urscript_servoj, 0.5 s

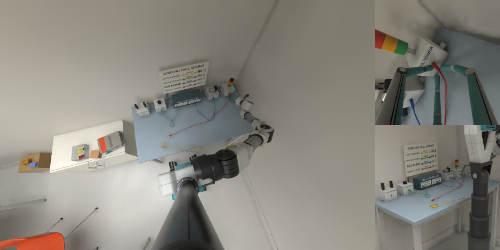R joints 32 67 -72 57 21 13 -119, 641 -669 51, 80 2 -60, -60 -2 -80, 23, tips 0 -18 200, 15 9 199, -16 9 200. Torso joints 481. Base. Camera 31 -28 1180, 35 -9 -93, -27 -96 -1
servoj([0.5548, 1.1654, -1.2567, 0.9988, 0.3628, 0.2272, -2.0734])
rq_move(221)
set_thumb([0.000, -0.018, 0.200])
set_index([0.015, 0.009, 0.199])
set_middle([-0.016, 0.009, 0.200])
set_torso([0.481])
set_base([0.000, 0.000, 0.0000])

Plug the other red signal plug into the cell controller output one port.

servoj([0.1778, 1.3069, -0.8829, 1.3884, 0.3699, 0.1585, -2.2391])
set_base([0.000, 0.000, 0.0001])
